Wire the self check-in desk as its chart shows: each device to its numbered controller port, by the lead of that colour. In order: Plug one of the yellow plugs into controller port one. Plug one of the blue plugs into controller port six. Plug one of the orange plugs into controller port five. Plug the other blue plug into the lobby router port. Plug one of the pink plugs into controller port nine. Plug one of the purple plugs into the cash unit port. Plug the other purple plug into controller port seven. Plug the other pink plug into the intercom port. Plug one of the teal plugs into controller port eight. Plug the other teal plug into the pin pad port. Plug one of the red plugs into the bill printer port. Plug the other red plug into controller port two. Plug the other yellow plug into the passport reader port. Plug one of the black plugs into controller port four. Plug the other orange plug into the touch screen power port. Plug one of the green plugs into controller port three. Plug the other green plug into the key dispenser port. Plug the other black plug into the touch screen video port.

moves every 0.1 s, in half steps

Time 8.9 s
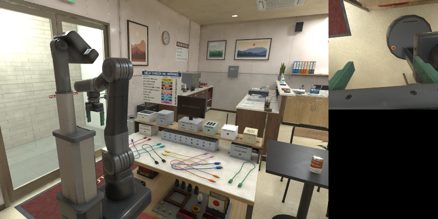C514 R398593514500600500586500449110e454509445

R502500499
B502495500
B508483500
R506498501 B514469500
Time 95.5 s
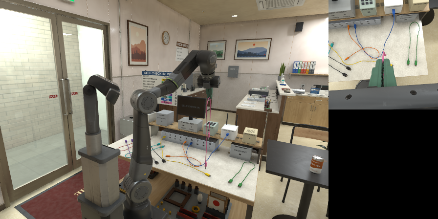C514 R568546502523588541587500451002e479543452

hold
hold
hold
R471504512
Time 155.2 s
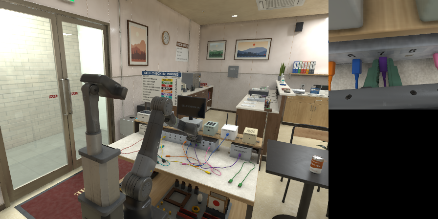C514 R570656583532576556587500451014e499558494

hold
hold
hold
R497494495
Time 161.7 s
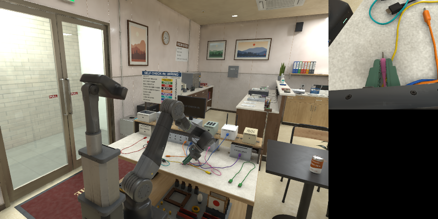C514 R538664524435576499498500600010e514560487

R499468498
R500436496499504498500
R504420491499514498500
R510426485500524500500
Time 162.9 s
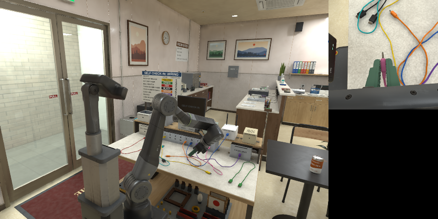C514 R547642514447577536556500583009e503550466

R519488477500536500500
R519488477500536500500
R520486479499538498500
R520486479500538500500
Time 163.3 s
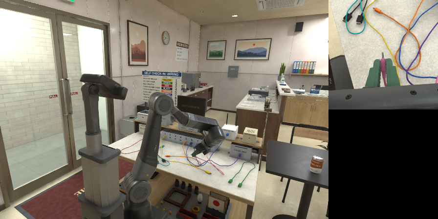C514 R552640509459577549577500564009e499547460

R522486478502536499500
R521488476500536500500
R521486476499538498500
R521488476499538498500
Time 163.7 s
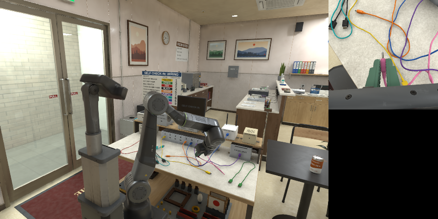C514 R557637504475577559592500540009e493545455

R521488476500536500500
R523486475500536500500
R523486475500538500500
R524486477499538498500
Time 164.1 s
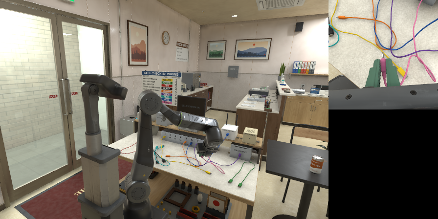C514 R562634499492576564599500513009e486544451

R533486481499536498500
R548486488500536500500
R575484505500532500500
R594482521500528500500
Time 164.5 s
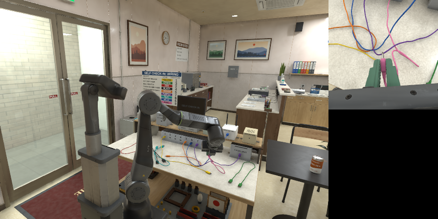C514 R575631498507577564599500488009e486544451

R602482531500522500500
R601482533499520498500
R602482535499518498500
R600480536501518497500
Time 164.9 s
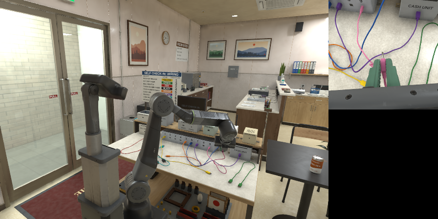C514 R597627505516577562597500474009e500547455

R602482535502518499500
R601482533502518499500
R601482533501518497500
R599480535499518498500
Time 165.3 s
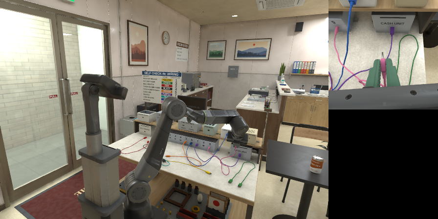C514 R620624513525577559592500461009e514553461

R597482536499518498500
R594484538501516497500
R577486545501512497500
R560492551502508499500
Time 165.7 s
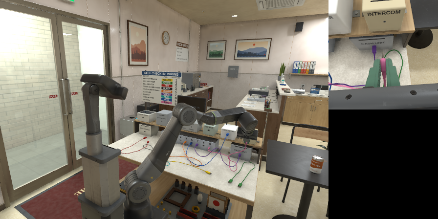C514 R639621522531577556588500452009e528562468

R542498547
R529500541
R514498524
hold
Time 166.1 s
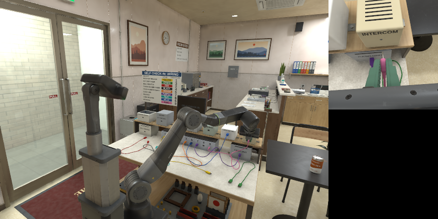C514 R645621529531577556587500451009e535568474

hold
hold
hold
R501498509
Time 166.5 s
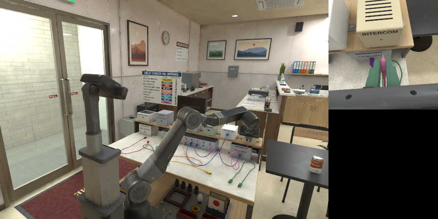C514 R645621529531576556587500451009e535568474

R507496519
R509496523
R508498521
R507496517
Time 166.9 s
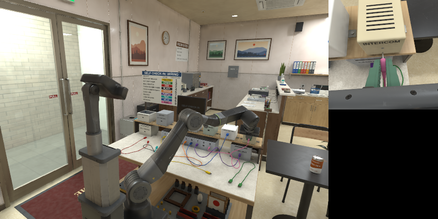C514 R647621534531577556587500451009e538571476

R506496515
R506498515
R507498517
R507500519
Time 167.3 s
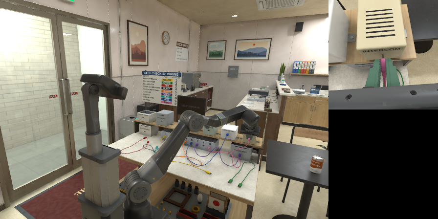C514 R649621537531577556587500451009e540574478

R509504523
R507504517
R506504515
hold
hold
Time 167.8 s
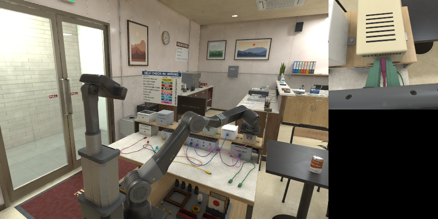C514 R649621538531577556587500451009e541576480

R499500503
R495498496
hold
R494498497
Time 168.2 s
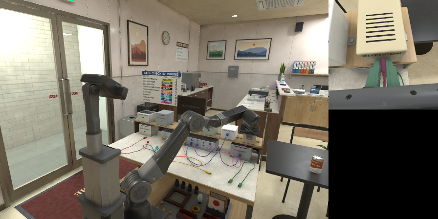C514 R649621538532576557587500451009e541575479

hold
hold
R494498497498500501516
hold
hold
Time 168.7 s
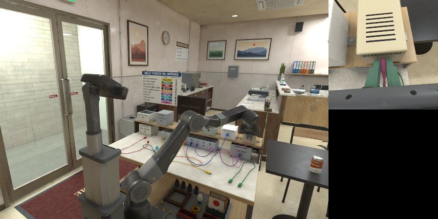C514 R649621538532576556587500451022e540575479

hold
hold
R498498501
R490490487
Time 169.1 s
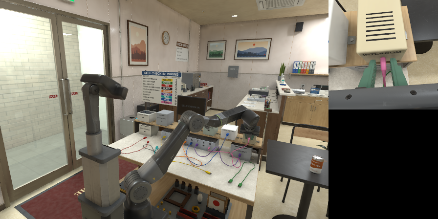C514 R649621538531577556587500451025e540575479

R474476464
R451468452
R426472457500498500500
R408488478498496501500
